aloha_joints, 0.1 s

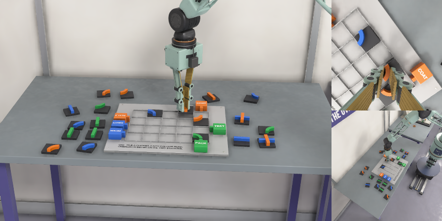R joints 40 54 84 0 43 4, 713 -582 66, 0 0 -100, -70 -71 0, 16. Torso joints 164. Base. Camera 645 1169 926, 7 -89 -45, -100 -8 0
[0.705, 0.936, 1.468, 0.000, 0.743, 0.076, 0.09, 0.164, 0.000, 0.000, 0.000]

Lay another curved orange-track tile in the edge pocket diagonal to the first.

[0.704, 0.951, 1.473, 0.000, 0.719, 0.077, 0.00, 0.164, 0.000, 0.000, 0.000]
